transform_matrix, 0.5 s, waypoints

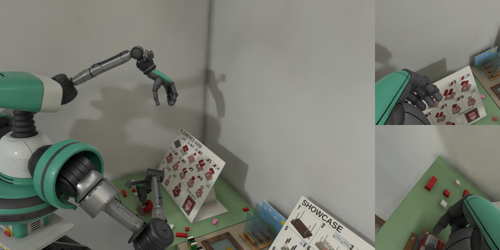R 427 -133 43, 1 3 -100, 50 87 3, 11, tips 16 30 124, 15 66 125, 7 45 64, -10 43 57, -22 41 52. L 510 -197 499, -27 -22 -94, -82 57 10, 45, tips 15 -17 124, 21 -77 125, 4 -77 125, -13 -77 122, -28 -80 109. Base. Camera -427 -862 878, 79 47 -38, 52 -85 3
right matrix: -0.867 0.499 0.009 0.427 0.499 0.866 0.032 -0.133 0.008 0.032 -0.999 0.043; gripper: 0.011; thumb: 0.016 0.030 0.124; index: 0.015 0.066 0.125; middle: 0.007 0.045 0.064; ring: -0.010 0.043 0.057; little: -0.022 0.041 0.052
left matrix: -0.507 -0.817 -0.274 0.510 -0.793 0.567 -0.222 -0.197 0.337 0.105 -0.936 0.499; gripper: 0.045; thumb: 0.015 -0.017 0.124; index: 0.021 -0.077 0.125; middle: 0.004 -0.077 0.125; ring: -0.013 -0.077 0.122; little: -0.028 -0.080 0.109
base: 0.000 0.000 0.000

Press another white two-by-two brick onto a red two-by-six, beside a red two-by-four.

right matrix: -0.867 0.493 0.066 0.437 0.498 0.858 0.129 -0.118 0.007 0.145 -0.989 0.068; gripper: 0.014; thumb: 0.016 0.027 0.124; index: 0.015 0.067 0.125; middle: 0.006 0.044 0.072; ring: -0.010 0.041 0.065; little: -0.021 0.040 0.058
left matrix: -0.507 -0.817 -0.274 0.509 -0.793 0.567 -0.222 -0.197 0.337 0.105 -0.936 0.500; index: 0.021 -0.078 0.125; little: -0.028 -0.079 0.109
